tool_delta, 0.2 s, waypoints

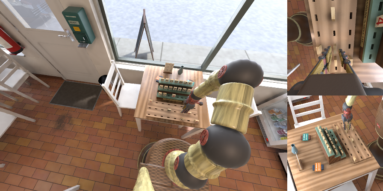R 379 926 386, 0 100 -1, 17 1 99, 26. Base. Camera 1757, 0 86 51, 100 0 0

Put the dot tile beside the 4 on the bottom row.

R501500524500500501474 B501501500
